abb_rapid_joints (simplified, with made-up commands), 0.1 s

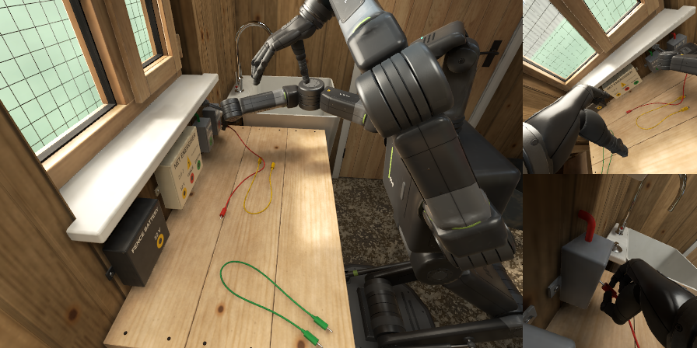R joints 103 39 -101 60 43 -90 121, 685 -476 68, 30 -24 -92, -6 -97 23, 2, tips 20 34 107, 18 58 108, 6 45 63, -10 44 56, -22 42 51. L joints 153 1 -86 70 104 -99 70, 429 -81 421, 0 0 -100, -100 0 0, 96, tips 15 12 123, 21 -106 124, 4 -106 125, -13 -107 122, -28 -104 102. Torso joints 172. Base. Camera 408 574 641, 9 -78 -62, -99 -11 -1
T_ROB_R: MoveAbsJ [103.4,38.9,-101.1,60.2,43.5,-90.4,121.3], v10, fine, tool0;
T_ROB_R: g_MoveTo 1.9;
T_ROB_R: Set_thumb [20.2,34.4,106.7];
T_ROB_R: Set_index [18.4,57.5,107.7];
T_ROB_R: Set_middle [6.3,45.2,63.1];
T_ROB_R: Set_ring [-9.8,43.5,55.8];
T_ROB_R: Set_little [-22.1,41.7,51.2];
T_ROB_L: MoveAbsJ [152.9,1.1,-86.4,69.5,103.5,-99.0,70.1], v10, fine, tool0;
T_ROB_L: g_MoveTo 96.0;
T_ROB_L: Set_thumb [15.1,12.0,123.1];
T_ROB_L: Set_index [21.1,-105.7,124.2];
T_ROB_L: Set_middle [4.0,-106.2,125.3];
T_ROB_L: Set_ring [-12.5,-106.9,121.5];
T_ROB_L: Set_little [-28.1,-104.4,102.2];
Set_torso [172.4];
Set_base [0.0,0.0,0.0];

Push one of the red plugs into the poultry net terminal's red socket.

T_ROB_R: MoveAbsJ [103.6,38.8,-101.4,59.9,43.7,-90.2,121.0], v20, fine, tool0;
T_ROB_R: g_MoveTo 0.0;
T_ROB_R: Set_thumb [21.7,56.9,92.2];
T_ROB_R: Set_index [23.9,36.6,92.2];
T_ROB_R: Set_middle [6.3,44.4,63.0];
T_ROB_R: Set_ring [-9.9,43.7,55.4];
T_ROB_R: Set_little [-22.2,41.6,50.6];
T_ROB_L: MoveAbsJ [152.9,1.0,-86.4,69.4,103.5,-99.0,70.0], v10, fine, tool0;
